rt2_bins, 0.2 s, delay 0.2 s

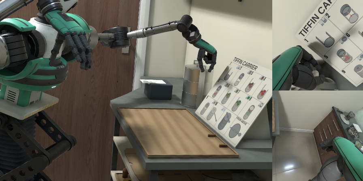R 327 -334 311, -1 0 -100, 98 -18 -1, 96, tips 15 -12 123, 21 106 124, 4 106 125, -13 107 122, -28 104 102. L 598 471 198, 1 15 -99, -93 -37 -7, 5, tips 15 -32 125, 15 -61 126, 6 -43 74, -10 -40 66, -22 -39 60. Base. Camera 838 -1458 535, -26 94 -23, 95 29 8

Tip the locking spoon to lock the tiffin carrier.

0 128 128 128 128 128 128 0 128 128 128 128 128 128 128 128 128 128 128 128 128 128 128 109 115 142 128 128 128 169 128 135 128 128 121 128 128 128 128 128 128 128 128 128 128 128 128 128
